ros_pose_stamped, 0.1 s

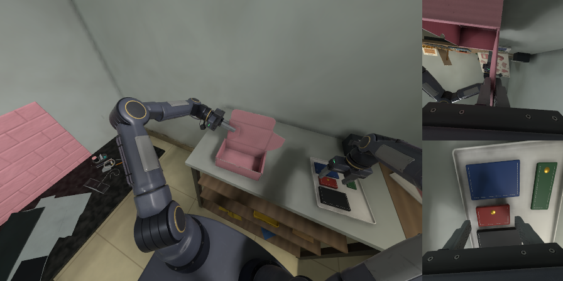R 531 -320 52, 1 0 -100, 12 -99 0, 80. L 533 151 155, 1 -96 -27, 100 2 -4, 7. Base. Camera 44 34 619, 60 29 -75, 43 -90 0
right_pose: {position: {x: 0.5307, y: -0.3196, z: 0.0518}, orientation: {x: -0.998, y: -0.059, z: -0.004, w: 0.001}}
right_gripper: {position: 0.0800}
left_pose: {position: {x: 0.5334, y: 0.1515, z: 0.1545}, orientation: {x: 0.548, y: 0.576, z: -0.434, w: 0.423}}
left_gripper: {position: 0.0069}
base: {forward: 0.0000, left: 0.0000, turn_left: 0.000}

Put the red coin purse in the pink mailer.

right_pose: {position: {x: 0.5312, y: -0.3208, z: 0.0381}, orientation: {x: -0.998, y: -0.059, z: -0.005, w: 0.001}}
left_pose: {position: {x: 0.5335, y: 0.1515, z: 0.1546}, orientation: {x: 0.547, y: 0.577, z: -0.435, w: 0.423}}
left_gripper: {position: 0.0046}
